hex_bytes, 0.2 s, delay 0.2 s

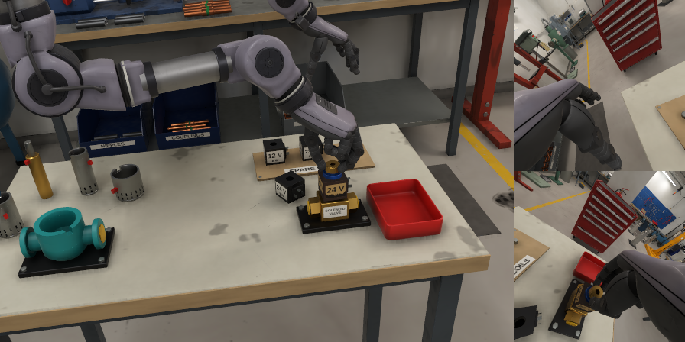R 92 468 745, 0 100 -1, 100 0 -4, 18, tips 15 31 124, 22 64 125, 5 63 124, -12 41 57, -27 39 52. L 138 455 1118, 0 100 0, -95 0 -30, 96, tips 15 12 123, 26 -105 124, 5 -106 125, -16 -106 122, -40 -102 103. Camera 589, -4 54 84, 100 8 0

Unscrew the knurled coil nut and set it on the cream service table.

7FF7FF8007FC7F22E6F8A8008008008008008008008008007FD8227EE7FC8107F2801800800800800800000800800800800800800800800800800800800800800800
